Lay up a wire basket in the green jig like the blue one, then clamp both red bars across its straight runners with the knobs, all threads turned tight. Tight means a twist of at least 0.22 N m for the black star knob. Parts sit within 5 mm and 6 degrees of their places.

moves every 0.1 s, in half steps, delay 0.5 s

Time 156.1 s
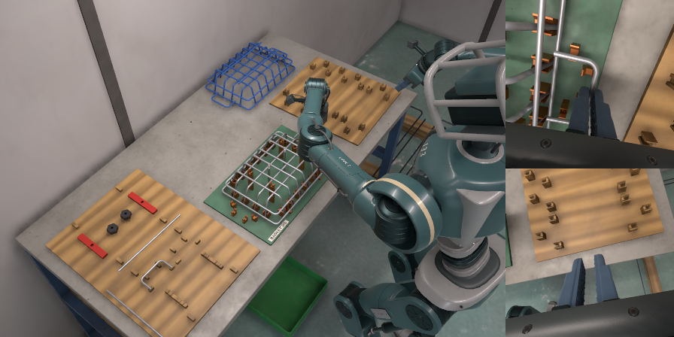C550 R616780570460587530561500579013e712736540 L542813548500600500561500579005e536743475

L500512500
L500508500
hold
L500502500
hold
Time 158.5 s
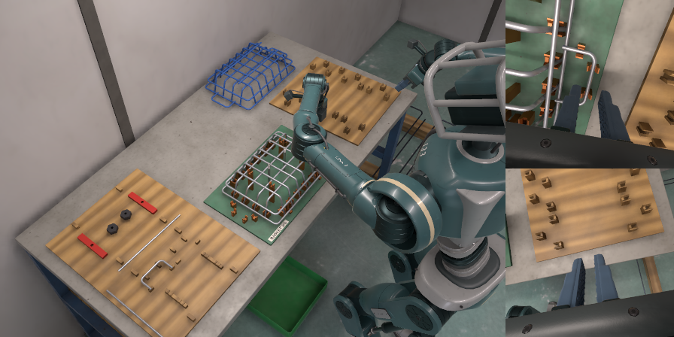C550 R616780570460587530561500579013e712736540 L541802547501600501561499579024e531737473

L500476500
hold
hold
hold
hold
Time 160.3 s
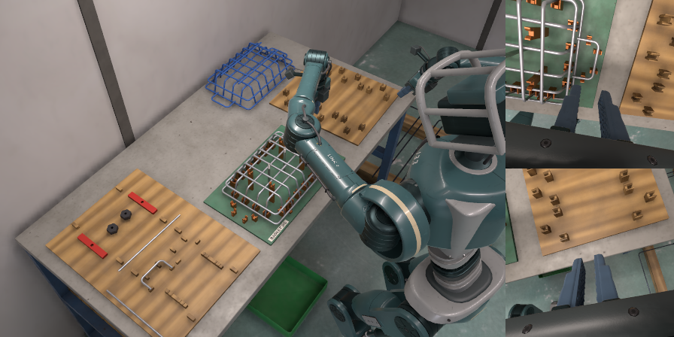C550 R617780561462587532566500576013e711736526 L541782542501600501565499576024e525727468

B492530477
B494526481
B495522484
B496517488
B497511492
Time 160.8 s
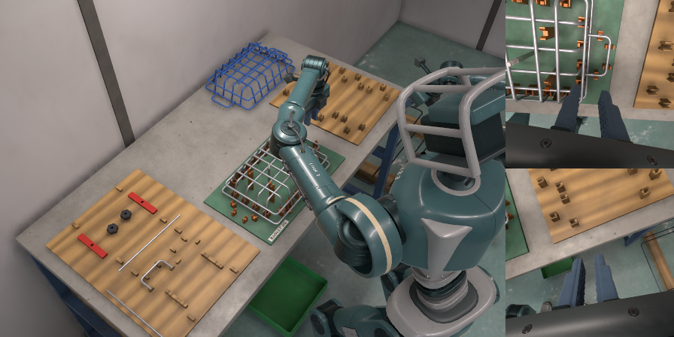C550 R617780545466587536573500568013e705736498 L539782535501600501573499568024e515727463

B499505496
B499503497
B499506496
B498512492
B497518488
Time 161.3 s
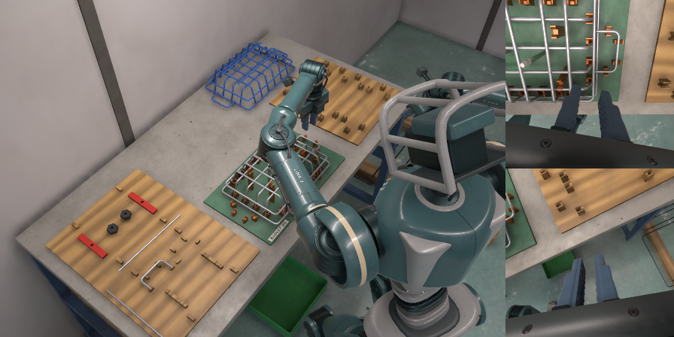C550 R615780536468587538577500563013e702736485 L537782530501600501577499563024e509727460

B495523485
B495527483
B495531480
B494534478
B494536477
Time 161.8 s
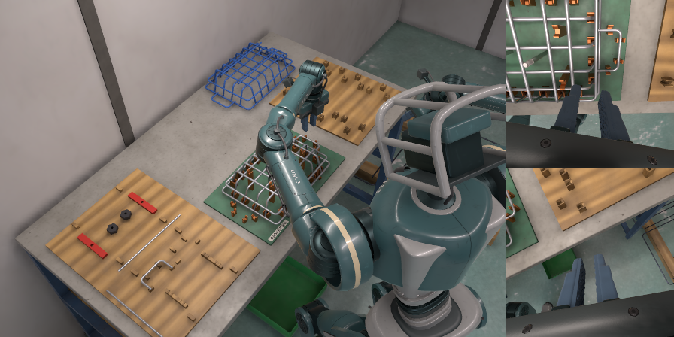C550 R615780533469587539579500562013e700736480 L537782529501600501579499562024e507727460

B494536476
B494536475
B494536476
B494535477
B494532479
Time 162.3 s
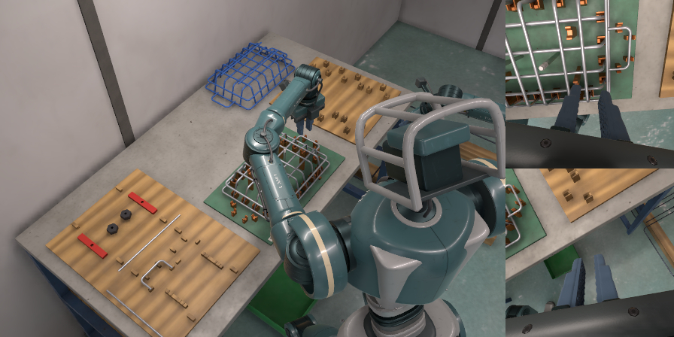C550 R611780523472587541583500556013e691736462 L532782524501600501583499556024e497727457

B495528481
B496524484
B496520487
B497515490
B498510493
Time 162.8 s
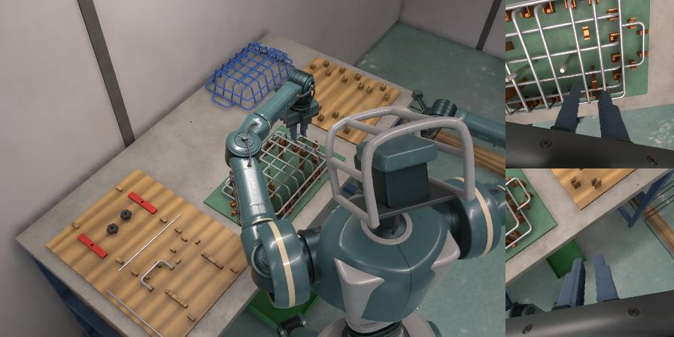C550 R605780510476587544588500548013e680736443 L527782519501600501587499548024e486727455

hold
hold
hold
L482500485500490500500
L464500468500480500500
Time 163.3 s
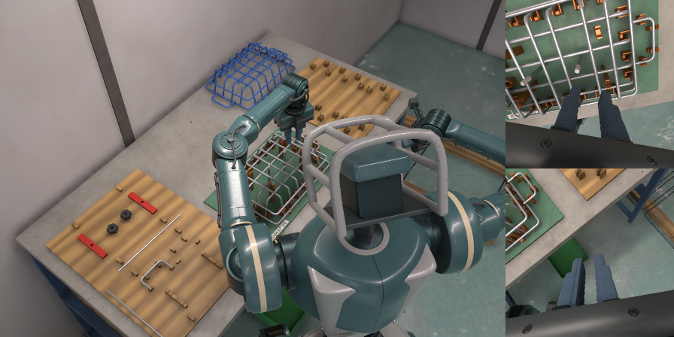C550 R601780503478587545590500544013e673736434 L524782516501600501590499544024e481727454

L446502454500472500500
L439502446500468500500
L434502442500464500500
L434502442498464499500
L434502442498464499500
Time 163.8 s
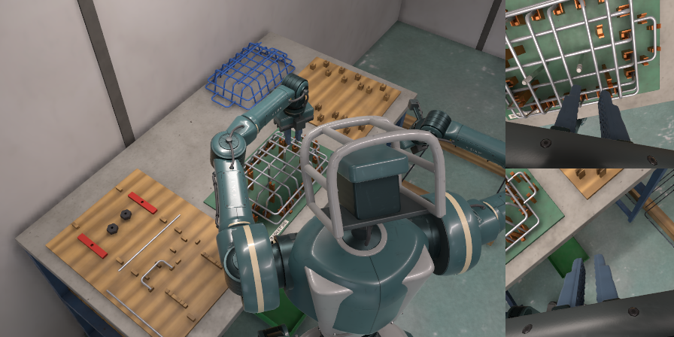C550 R601780503478587545590500544013e674736434 L522782514501600501588499548024e474726453

L434502442497462501500
L432502441499462502500
L432502441500464500500
L434502442498464499500
L434500442497464501500
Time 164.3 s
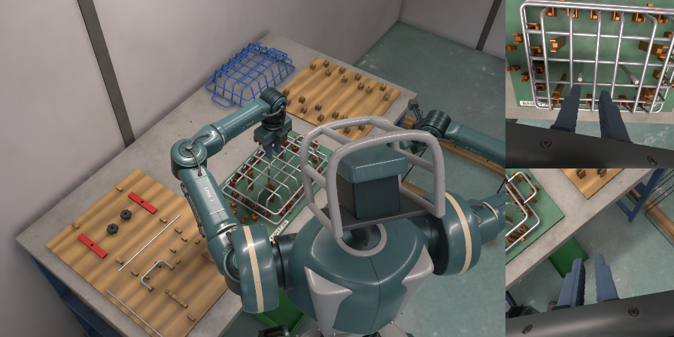C550 R601780503478587545590500544013e673736433 L505783499501600502569498572024e451725443

L434500442497464501500e446492434
L434502442500464500500
L432502441500464500500
L431502443497464501500
L433502444497464501500
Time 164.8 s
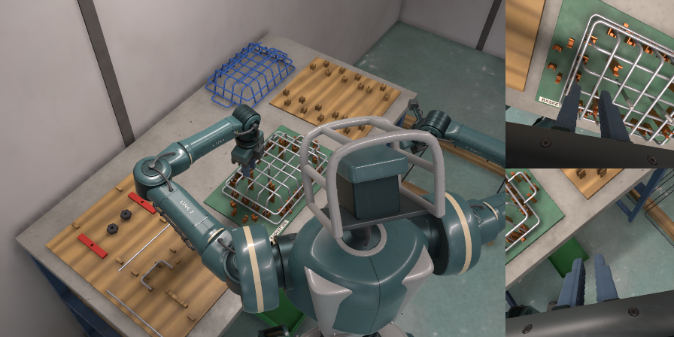C550 R601780503478587545590500544013e673736433 L487784483501600501540498592024e433725428

L434502442500464500500
L432502441500464500500
L432502441500464500500
L434502442497464501500
L434502442497464501500
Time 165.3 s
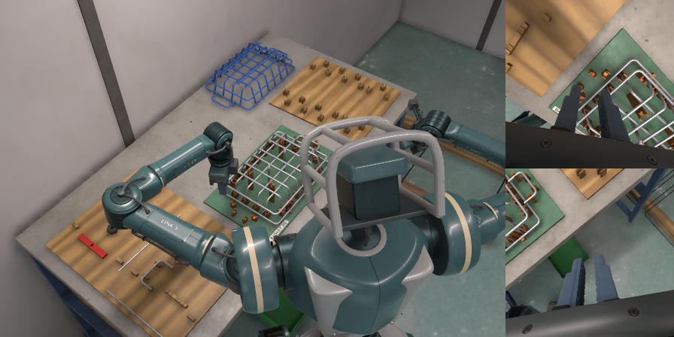C550 R601780503478587545590500544013e673736433 L469784467500600501507499600024e420726407

L434502442500464500500
L434502442500464500500
L434502442499464502500
L434504442497464501500
L434512442498464499500
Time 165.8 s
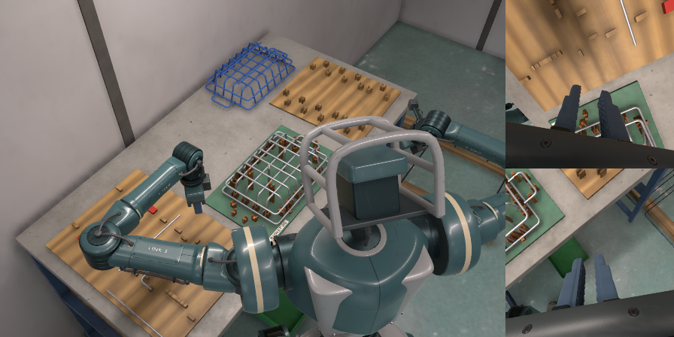C550 R601780503478587545590500544013e673736433 L453785453500600501477499597024e415729388

L437522445500464500500
L443538450500464500500e519518438
L451556458499464502500e516516455
L463572470499474502500e511510470
L475582478500486500500
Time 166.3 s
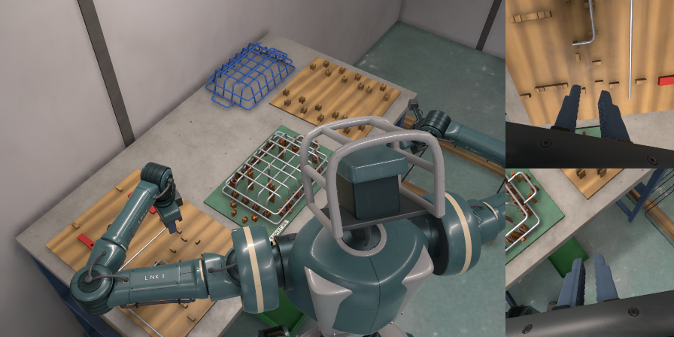C550 R601780503478587545590500544013e673736433 L433786436500600500443500582024e416735361

L488574488
L495558496
L498530499
L500510500
hold
